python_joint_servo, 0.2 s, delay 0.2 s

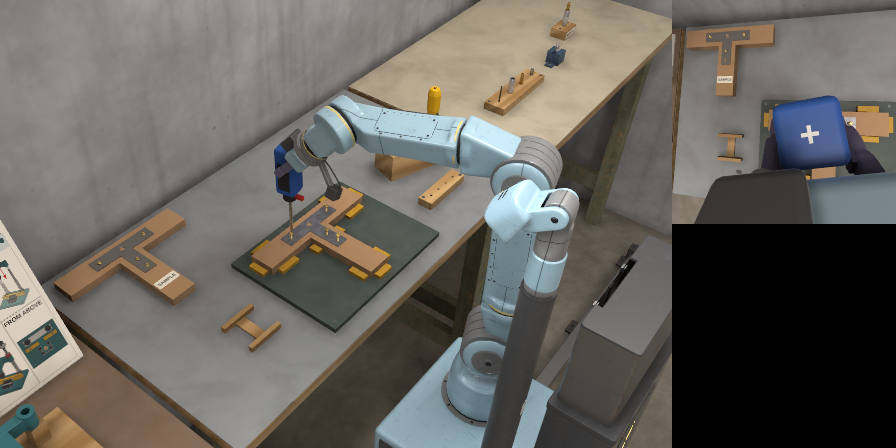R joints -22 -4 -7 101 -17 49 -8, 507 108 215, 64 13 -75, 20 -98 1, 42. Torso joints 312. Base. Camera -302 950 1107, 47 -58 -66, -77 -63 1
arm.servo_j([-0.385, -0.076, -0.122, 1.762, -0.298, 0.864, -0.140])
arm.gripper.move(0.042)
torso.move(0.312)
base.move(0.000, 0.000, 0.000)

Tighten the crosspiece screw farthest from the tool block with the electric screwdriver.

arm.servo_j([-0.387, -0.076, -0.142, 1.795, -0.224, 0.814, -0.204])
arm.gripper.move(0.032)
